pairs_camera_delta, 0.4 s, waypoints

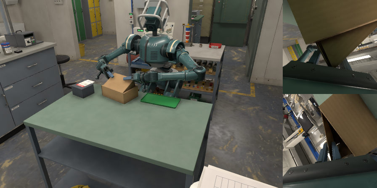R -205 -119 1542, 56 50 -67, 27 65 71, 15. L -96 -100 1496, -83 5 55, -55 -16 -82, 51. Base. Camera 706, -3 -89 -45

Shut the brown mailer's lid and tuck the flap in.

R: position x=-28 y=-9 z=+20 grip=+3 | L: position x=+0 y=+1 z=+0 rotation rx=+0.0 ry=+0.2 rz=-0.2 grip=-1
